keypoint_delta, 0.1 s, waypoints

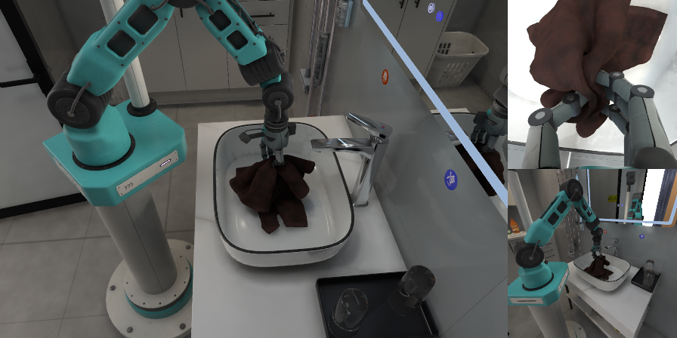R 52 695 679, 0 100 0, -34 0 94, 10, tips 0 -10 119, 19 8 122, 0 15 123, -19 8 122. Camera 859, 0 73 68, 100 0 0

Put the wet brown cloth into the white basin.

R505550500499500509505500491t500519490i500489495m500482493r500490495
